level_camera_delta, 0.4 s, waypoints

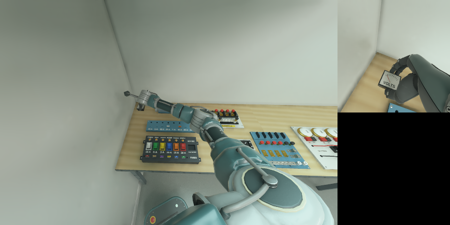R -197 585 566, -33 94 3, 8 0 100, 38, tips 16 20 124, 24 73 126, 6 73 125, -10 43 56, -22 42 51. Base. Camera 730, 0 76 66, 100 0 0

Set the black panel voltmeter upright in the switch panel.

R634520400499498501486t502523494i499488498m500489497r500500500l501499501 B500500500
